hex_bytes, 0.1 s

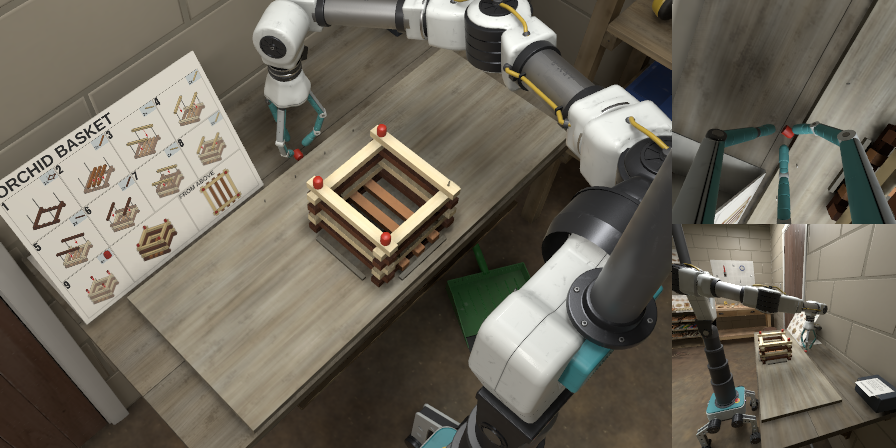R -97 1225 939, 2 100 -3, 67 -3 -74, 30, tips 0 -22 200, 18 10 199, -18 10 200. Base. Camera 1264, -1 85 52, 100 1 0

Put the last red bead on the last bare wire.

7FE8088498007FF813D49800800800800800800800800800800800800
